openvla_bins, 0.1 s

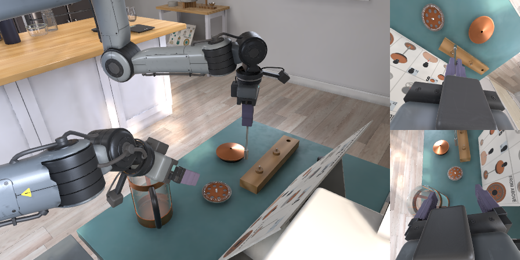R -45 90 656, 46 28 84, 80 28 -53, 94. L 150 -27 832, 6 84 54, 28 -53 80, 5. Base. Camera 636, -6 -85 -53

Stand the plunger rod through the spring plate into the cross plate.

128 128 128 128 128 128 255 112 137 117 129 127 125 1 128 128 128
